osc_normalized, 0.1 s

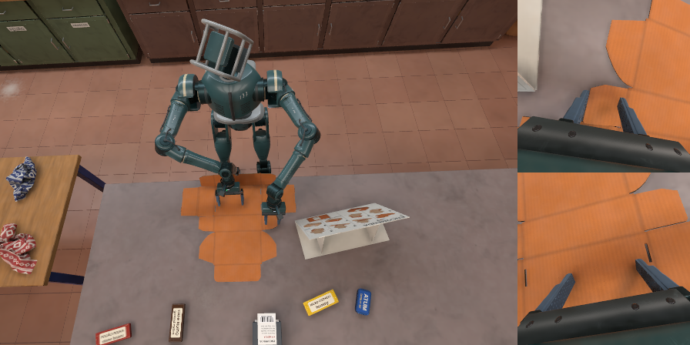R 538 -33 18, 49 0 -87, 1 -100 0, 110. L 646 177 30, 41 -7 -91, 1 -100 9, 52. Base. Camera 1012 161 1414, -42 -3 -91, 2 100 -4

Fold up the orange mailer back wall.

[0.000, 0.000, 0.000, 0.000, 0.000, 0.000, -1.00, 0.000, 0.025, 0.011, 0.000, 0.000, 0.000, 0.10, 0.000, 0.000, 0.000]
